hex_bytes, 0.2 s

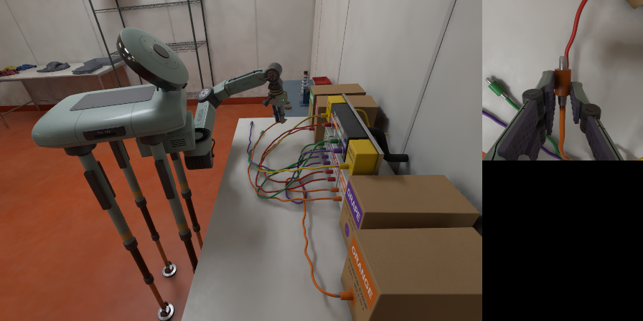R 160 547 1157, 16 98 9, 49 0 -87, 16. Base. Camera 682, -4 56 83, 100 8 0

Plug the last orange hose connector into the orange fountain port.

7F19E568C7BB809981FF6800800800
